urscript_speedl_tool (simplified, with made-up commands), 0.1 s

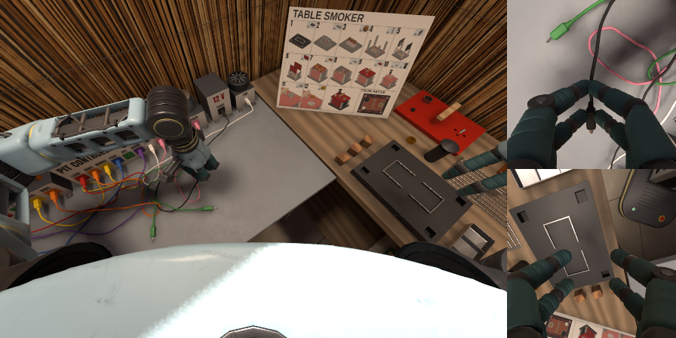R 421 330 146, 0 100 0, -95 0 -30, 40, tips 18 -28 131, 19 28 131, -19 28 131, -19 -29 131. L -143 458 226, 1 100 0, -90 1 44, 0, tips 19 2 131, 19 -7 132, -19 -11 131, -19 10 130. Base. Head 0 63. Camera 543, 0 89 45, 100 0 0

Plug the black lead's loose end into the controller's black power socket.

right: speedl(in_tool([0.000, 0.000, 0.000, 0.00, 0.00, 0.00]), a=5)
right: rq_move(163)
right: set_thumb([0.000, 0.000, 0.000])
right: set_index([0.000, 0.000, 0.000])
right: set_middle([0.000, 0.000, 0.000])
right: set_ring([0.000, 0.000, 0.000])
left: speedl(in_tool([-0.081, 0.133, 0.003, -0.03, 0.02, -1.38]), a=5)
left: rq_move(255)
left: set_thumb([0.000, 0.000, 0.000])
left: set_index([0.000, 0.000, 0.000])
left: set_middle([0.000, 0.000, 0.000])
left: set_ring([0.000, 0.000, 0.000])
set_base([0.000, 0.000, 0.00])
set_head([0.00, 0.00])
